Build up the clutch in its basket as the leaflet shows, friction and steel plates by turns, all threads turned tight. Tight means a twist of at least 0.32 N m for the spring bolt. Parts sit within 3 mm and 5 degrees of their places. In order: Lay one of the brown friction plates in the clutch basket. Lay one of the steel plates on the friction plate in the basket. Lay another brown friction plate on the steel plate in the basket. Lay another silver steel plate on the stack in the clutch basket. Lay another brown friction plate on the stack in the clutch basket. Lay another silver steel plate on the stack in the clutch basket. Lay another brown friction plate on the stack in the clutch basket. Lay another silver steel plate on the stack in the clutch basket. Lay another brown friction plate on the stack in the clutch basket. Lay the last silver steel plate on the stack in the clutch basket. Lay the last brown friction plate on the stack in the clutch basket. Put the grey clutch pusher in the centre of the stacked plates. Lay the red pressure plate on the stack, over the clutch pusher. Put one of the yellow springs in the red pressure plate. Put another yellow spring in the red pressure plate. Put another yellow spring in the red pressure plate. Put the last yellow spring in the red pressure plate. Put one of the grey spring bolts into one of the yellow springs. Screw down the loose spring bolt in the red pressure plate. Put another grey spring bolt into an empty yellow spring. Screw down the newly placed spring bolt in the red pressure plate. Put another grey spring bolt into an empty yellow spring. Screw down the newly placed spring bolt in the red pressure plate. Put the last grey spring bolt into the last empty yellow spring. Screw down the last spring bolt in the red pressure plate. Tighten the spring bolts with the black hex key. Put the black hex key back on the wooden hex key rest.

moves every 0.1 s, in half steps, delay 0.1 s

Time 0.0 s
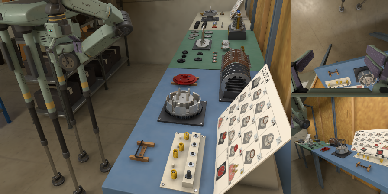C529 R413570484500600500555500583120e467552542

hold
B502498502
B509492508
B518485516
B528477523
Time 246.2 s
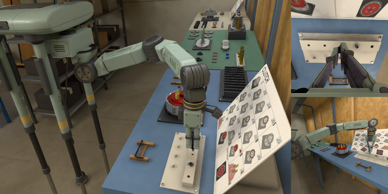C529 R531625407500600500476500403005e506568495

R508460581500436500500e509478578
R508460602501418502500e508482597
R510462617501406502500e505488608
R510462617499406503500e498488608
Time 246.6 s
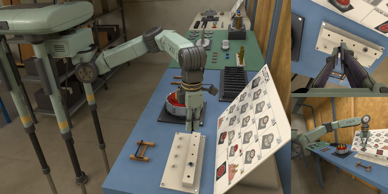C529 R532616425501600499526499403005e507563515

R511464618501404502500e492494606
R512466620501404502500e486494603
R511474623501402502500e474486603
R510482621501404502500
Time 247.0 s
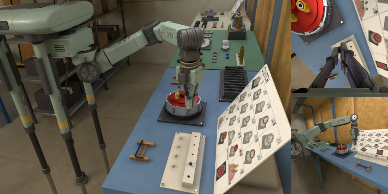C529 R534609450501600499581498442005e503561538

R509492611502412503500
R509500594501424502500
R507506568501446502500
R504506542501468502500
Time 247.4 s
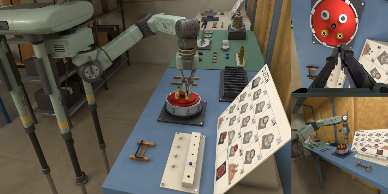C529 R536607472501600500600499498005e495556554

R502502520501484502500
R501500506
hold
hold
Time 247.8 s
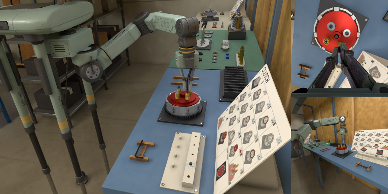C529 R536608476500600500600500509005e494556555

R500502500
hold
R502506499
R502508499
R500512500
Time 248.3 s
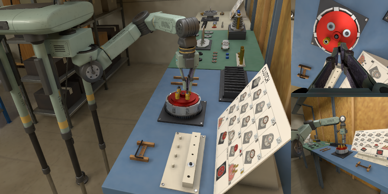C529 R536609476500600500600500509005e494556555

R500512500
R500512500
R500512500
R500508500
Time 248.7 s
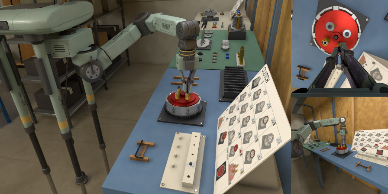C529 R536611476500600500600500509004e494557556

hold
hold
R500502500500550500500
R500502500500598500500
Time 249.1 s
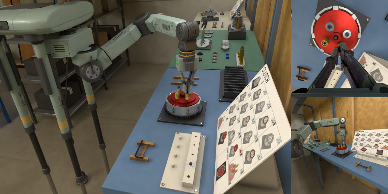C529 R536612476500600500600500496004e495558556

R501502502500620500500e518546508
R501502502500620500500
R503502501500622500500
R503502501500622500500
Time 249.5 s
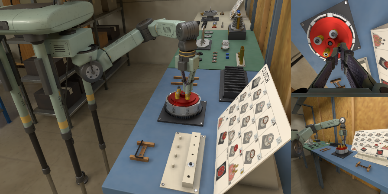C529 R536612476500600500561500420004e498567556

R502502499500620500500
R502502499500620500500e505518501
R502502499500620500500e501506502
R502502499500620500500
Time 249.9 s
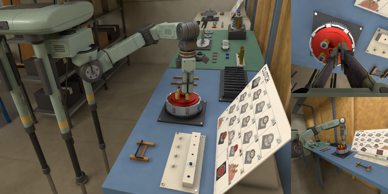C529 R537612476500600500477500403004e500570556

R502502499500620500500e500500500
R502502499500622500500
R501502497500622500500e500500500
R501502497500620500500e499494498
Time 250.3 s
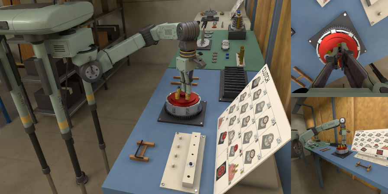C529 R537612476500600500410500456004e500571556

R501502497500620500500
R501502497500622500500e501498497
R501502497500620500500e500500500
R501502497500622500500e500502500
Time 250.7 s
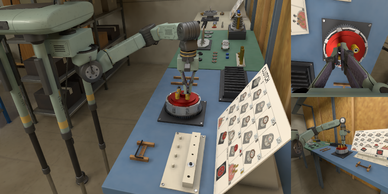C529 R537612476500600500409500541004e500571556

R499502498500624500500e498496501
R499502498500622500500
R499502498499620498500e498496501
R499502498500620500500e498496501
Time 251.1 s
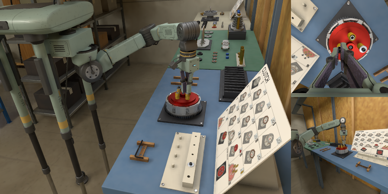C529 R537612475500600500485500599004e500571556

R499502498500620500500
R499502498500620500500e500500500
R498502501499622498500
R500502500499604498510
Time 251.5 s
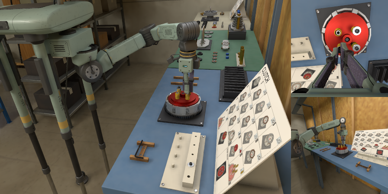C529 R536612475500600500558500582004e501571556

R500500500500524500509e500500500
R502500499500436500500
R502500499500388500500
R502498499500380500500
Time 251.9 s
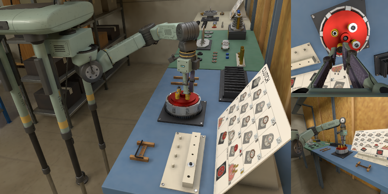C529 R537612475501600500537500593015e500569556

R502498499498380501500
R503498501498378501500
R501500502500378500500
R501500502500378500500e493486500
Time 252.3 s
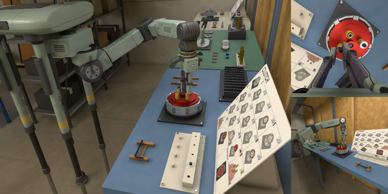C529 R537612475500600500453500588015e497562556

R501500502500378500500e499502503
R503500501498378501500e502508503
R501500502500380500500e497494502
R499500503500380500500e499502503
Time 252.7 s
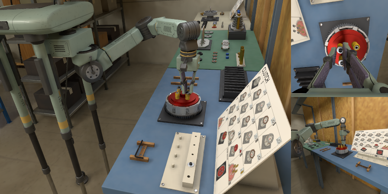C529 R537612476500600500402500518015e497562556

R499500503500380500500e498498501
R501500502500378500500e501504502
R498500501500378500500e498498501
R498500501500380500500e502506503
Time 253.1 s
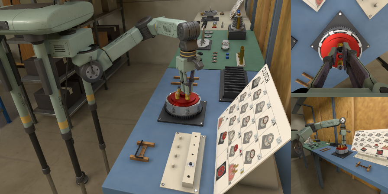C529 R537612476500600500423500436015e497562556

R498500501500378500500
R498500501500382500500e499502503
R498500501500378500500e498500501
R499500498498376501500e503508501
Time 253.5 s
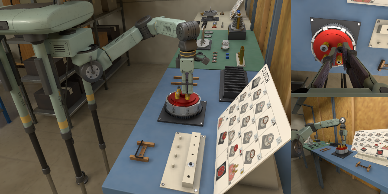C529 R537612476500600500502500400015e496562556

R499500498500380500500e498498501
R497500499500382500500e503506501
R497502499500380500500e500498500
R499502498500380500500e500500500
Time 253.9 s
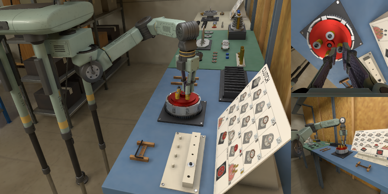C529 R536612476500600500578499437015e497562557

R499502498500378500500e499498498
R501500497498384501500
R500500500498426501500
R500500500500474500500
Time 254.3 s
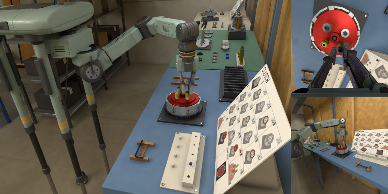C529 R536612476500600499600500507015e496560556

hold
hold
R501500502500550500491
R501500502500600500500
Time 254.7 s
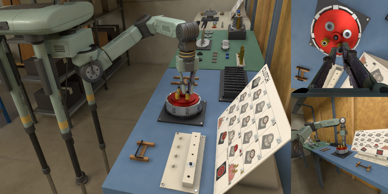C529 R536612476500600500600500496015e496561556

R501502502500620500500
R501500502500620500500e517542502
R501500502500622500500
R503502501500622500500
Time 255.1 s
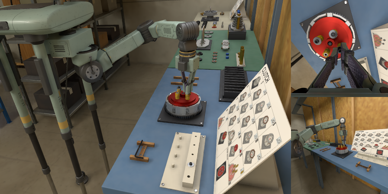C529 R536612476500600500560500420006e499569557

R502502499500620500500e504510500
R502502499500622500500
R502502499499620498500e503508501
R502502499499622498500e497494502
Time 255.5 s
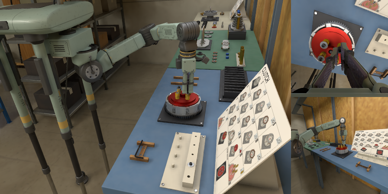C529 R537612476500600500477500403006e500572556

R502502499500620500500
R502502499502622499500e501498497
R502502499500622500500e501498497
R501502497500622500500
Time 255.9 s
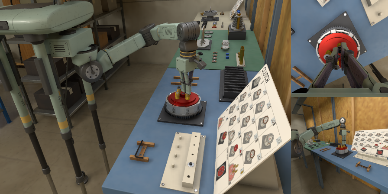C529 R537612476500600500410500456006e500571556

R501502497500620500500e499496498
R501502497500622500500
R501502497500622500500e503508498
R501502497500620500500e500498500
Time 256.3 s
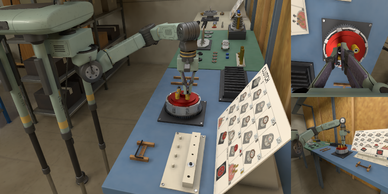C529 R537612476500600500414500552006e501572556

R499502498500622500500
R499502498500620500500e500500500
R499502498500622500500e498498501
R499502498499622498500
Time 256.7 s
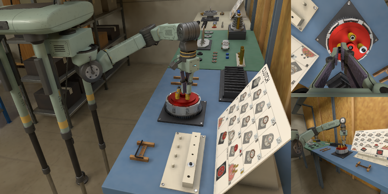C529 R537612475500600500474500596006e501571556

R499502498500622500500e497494502
R499502498500620500500
R498502501500624500500
R500502500500604500509
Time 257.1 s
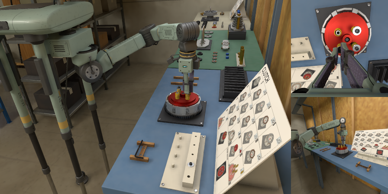C529 R536612475500600500558500581006e501573556

R500500500500524500500
R501498497500432500500e492476502
R502500499500388500500
R503498501500378500500
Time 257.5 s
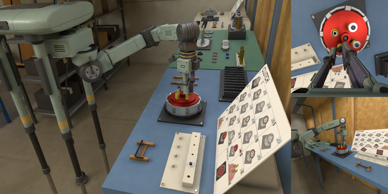C529 R537612475500600500538500592015e500570556

R503498501500378500500
R502500499500378500500
R500500500499380498500
R501500502499378498500e489480502
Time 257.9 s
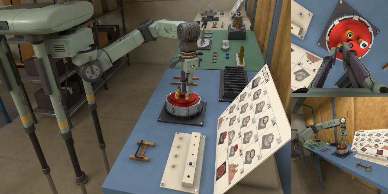C529 R537612475500600500452500588015e498564556

R502500503498380501500e496492500
R501500502498378501500e497494502
R501500502500378500500e499500503
R501500502500378500500e500500500
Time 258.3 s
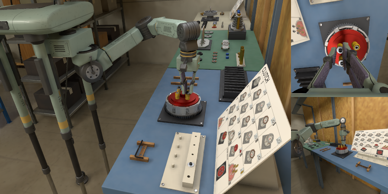C529 R537612476500600500402500519015e497562556

R501500502500378500500e501504502
R499500503500378500500
R498500501500380500500e499502503
R498498501500378500500e498500504
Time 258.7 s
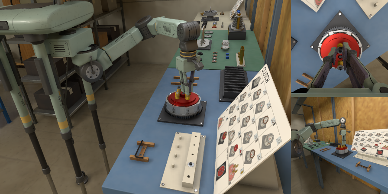C529 R537612476500600500424500435015e497562556

R498500501498380501500e502508503
R498500501500378500500e498498501
R497500499500378500500e503506501
R497500499500380500500
